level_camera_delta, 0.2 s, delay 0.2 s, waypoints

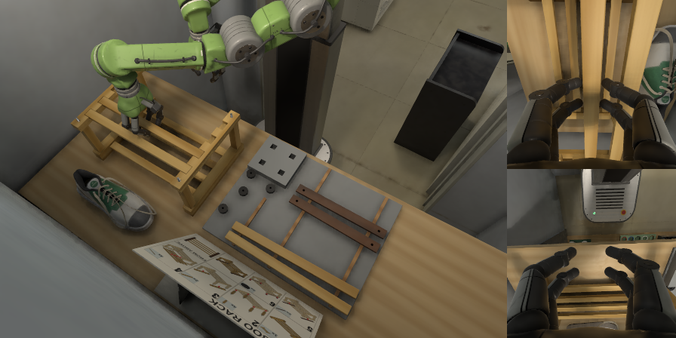R -187 880 867, 0 100 0, 83 0 -56, 42, tips 18 -29 147, 18 29 147, -18 29 147, -18 -28 147. L -344 838 626, 2 100 -1, -55 0 -83, 27, tips 18 22 146, 18 -22 146, -18 -21 146, -18 22 146. Base. Camera 1024, -4 87 49, 100 4 0

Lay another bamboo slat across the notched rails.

R501500500500500500501i500501500m500500500r500500500 L500500501500500500506t500503500i500497500m500497501r500502500 B500500500
